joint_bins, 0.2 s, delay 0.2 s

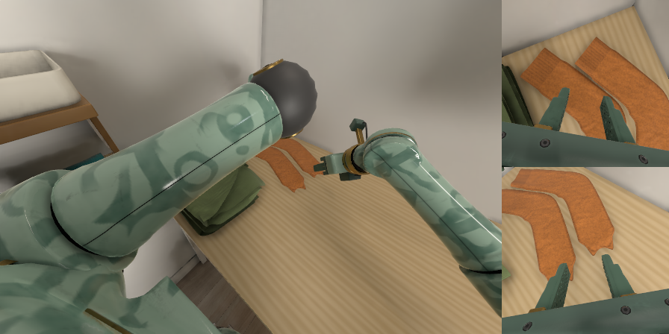R joints 79 9 -60 86 72 -86 44, 632 70 900, 46 46 -76, 71 -70 1, 46. L joints 121 -24 120 72 -101 -57 21, 687 368 906, 30 31 -90, 72 -70 0, 44. Torso joints 212. Base. Head 34 43. Camera 193 47 1250, 60 41 -68, 57 -83 0

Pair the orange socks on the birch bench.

129 123 128 116 126 134 120 107 122 131 124 117 126 128 135 103 128 128 128 128 128 128
